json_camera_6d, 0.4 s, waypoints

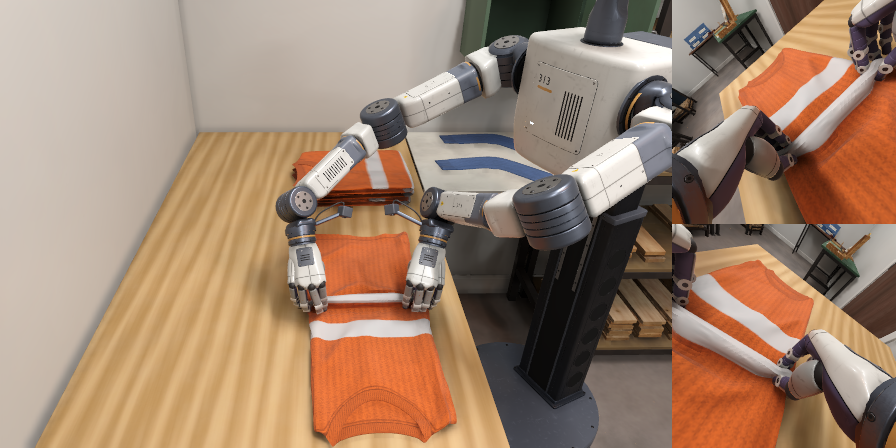R -33 174 1139, 13 85 50, 11 49 -86, 2, tips 16 33 124, 22 50 125, 9 52 125, -13 48 122, -27 49 109. L 157 173 1144, -14 84 52, 23 -49 84, 4, tips 16 -28 124, 21 -47 125, 3 -46 125, -12 -47 122, -28 -49 109. Base. Camera 1570, 1 -85 -52
{"right": {"position": [-0.033, 0.174, 1.139], "rotation": [0.985, -0.167, 0.033, 0.112, 0.493, -0.863], "gripper": 0.002, "thumb": [0.016, 0.033, 0.124], "index": [0.022, 0.050, 0.125], "middle": [0.009, 0.052, 0.125], "ring": [-0.013, 0.048, 0.122], "little": [-0.027, 0.049, 0.109]}, "left": {"position": [0.157, 0.173, 1.144], "rotation": [-0.962, -0.242, 0.123, 0.230, -0.485, 0.844], "gripper": 0.004, "thumb": [0.016, -0.028, 0.124], "index": [0.021, -0.047, 0.125], "middle": [0.003, -0.046, 0.125], "ring": [-0.012, -0.047, 0.122], "little": [-0.028, -0.049, 0.109]}, "base": [0.000, 0.000, 0.000]}

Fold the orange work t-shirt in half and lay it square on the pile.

{"right": {"position": [-0.034, 0.146, 1.122], "rotation": [0.985, -0.167, 0.032, 0.113, 0.501, -0.858], "gripper": 0.000, "thumb": [0.021, 0.077, 0.100], "index": [0.018, 0.025, 0.111], "middle": [0.005, 0.040, 0.118], "ring": [-0.012, 0.048, 0.122], "little": [-0.028, 0.049, 0.109]}, "left": {"position": [0.158, 0.145, 1.127], "rotation": [-0.962, -0.241, 0.125, 0.231, -0.486, 0.843], "gripper": 0.000, "thumb": [0.020, -0.071, 0.103], "index": [0.018, -0.025, 0.112], "middle": [0.005, -0.036, 0.119], "ring": [-0.012, -0.047, 0.122], "little": [-0.028, -0.049, 0.109]}, "base": [0.000, 0.000, 0.000]}
